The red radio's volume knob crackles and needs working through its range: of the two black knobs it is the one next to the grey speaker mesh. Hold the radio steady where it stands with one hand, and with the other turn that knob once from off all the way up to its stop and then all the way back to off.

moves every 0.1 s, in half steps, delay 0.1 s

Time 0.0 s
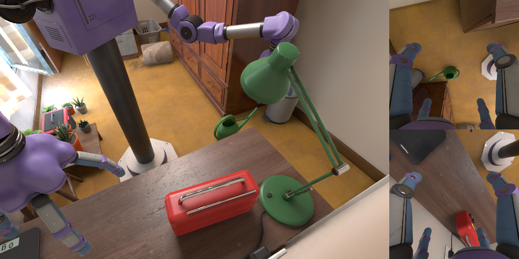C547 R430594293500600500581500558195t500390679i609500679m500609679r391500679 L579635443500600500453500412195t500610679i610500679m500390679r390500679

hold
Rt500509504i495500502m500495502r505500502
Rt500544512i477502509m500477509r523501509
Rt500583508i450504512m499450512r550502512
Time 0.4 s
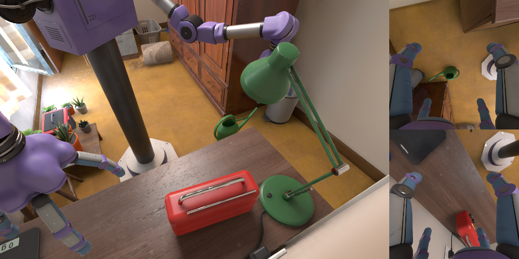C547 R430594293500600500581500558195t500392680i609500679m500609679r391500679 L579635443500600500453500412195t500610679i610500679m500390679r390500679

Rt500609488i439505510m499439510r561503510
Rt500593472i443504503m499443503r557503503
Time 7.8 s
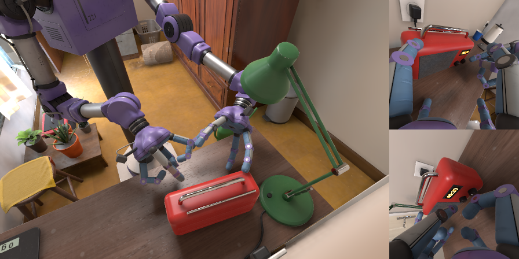C547 R484629323560553440494578563015t500500679i534500632m500534632r466500632 L513627341451540423452414485195t500610679i611510678m500390679r390500679

R521526501492496540500 Li497484501
R518522501493496535500 Li497483501
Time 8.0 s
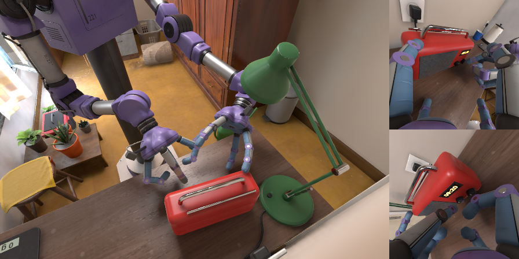C547 R486632323552559438481578560015t500500679i534500632m500534632r466500632 L513627341451540422452414485195t500610679i611509678m500390679r390500679

R513514501497498525500 Li497482501
R508508503499498516500 Li497481501
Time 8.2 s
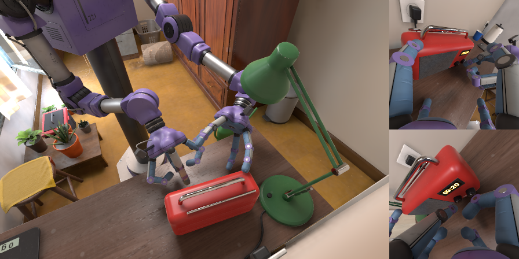C547 R488635323545564438470577557015t500500679i534500632m500534632r466500632 L513627341451540422451414486195t500610679i610508678m500390679r390500679

Li497484501
R503502500500500503500 Li497483501
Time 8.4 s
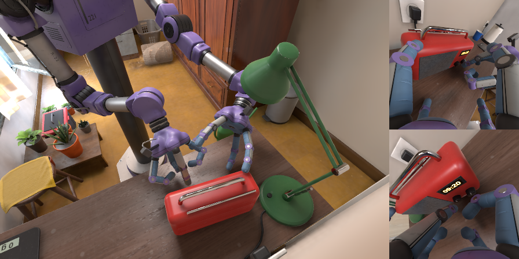C547 R489636324541566438465575556015t500500679i534500632m500534632r466500632 L513627341451540422451414486195t500610679i610506678m500390679r390500679

Li497482501
Li497481501
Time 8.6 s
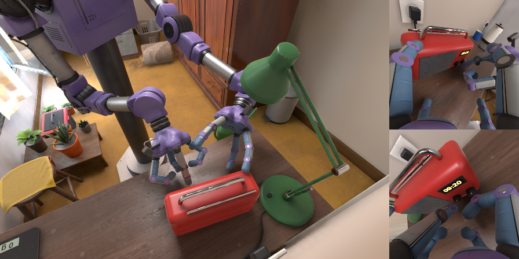C547 R489636324540567437464574556015t500500679i534500632m500534632r466500632 L513627340451540422451414486195t500610679i610506678m500390679r390500679

Li497480501
Li497479501
R500502497 Li497479501
